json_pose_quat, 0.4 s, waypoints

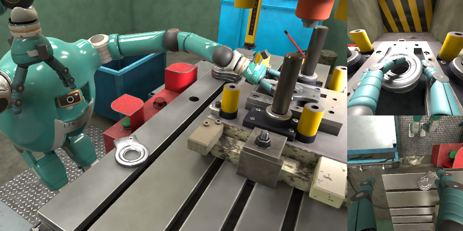R 370 -237 227, 0 0 -100, 0 100 0, 126, tips 0 -75 146, 12 74 147, -12 74 147. L 861 267 155, 96 7 -28, 5 -100 -8, 65, tips 0 44 153, 12 -8 146, -12 -69 148. Camera 939 -563 551, -43 71 -56, 85 52 1
{"right": {"position": [0.370, -0.237, 0.227], "rotation": [0.000, 0.000, -1.000, 0.000], "gripper": 0.126, "thumb": [0.000, -0.075, 0.146], "index": [0.012, 0.074, 0.147], "middle": [-0.012, 0.074, 0.147]}, "left": {"position": [0.861, 0.267, 0.155], "rotation": [0.046, -0.801, 0.005, -0.597], "gripper": 0.065, "thumb": [0.000, 0.044, 0.153], "index": [0.012, -0.008, 0.146], "middle": [-0.012, -0.069, 0.148]}}

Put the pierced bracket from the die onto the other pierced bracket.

{"right": {"position": [0.370, -0.236, 0.227]}, "left": {"position": [0.846, 0.267, 0.193], "rotation": [0.047, -0.801, 0.005, -0.597], "gripper": 0.049, "thumb": [0.000, 0.020, 0.152], "index": [0.012, -0.005, 0.145], "middle": [-0.012, -0.040, 0.153]}}
